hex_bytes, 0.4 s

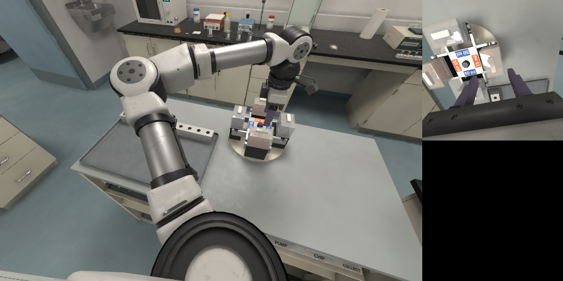R 194 374 423, 0 100 1, -25 1 -97, 60. Base. Head 6 50. Camera 609, 0 77 64, 100 0 0

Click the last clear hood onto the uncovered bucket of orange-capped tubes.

7FC800773800800800743800800800800800
